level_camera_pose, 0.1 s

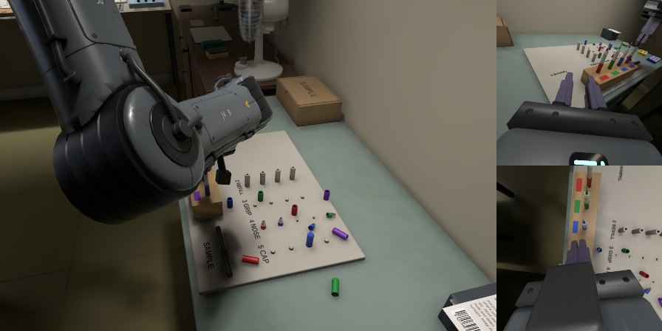R -98 484 647, -24 86 44, 88 0 48, 3. L -202 533 898, 90 21 -39, -40 0 -92, 26. Base. Camera 1409, 0 60 80, 100 0 0
R475621412476586544588500548003 L449633475590521461460500408026 B500500500

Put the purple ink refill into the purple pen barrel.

R475621412476586544588500548000
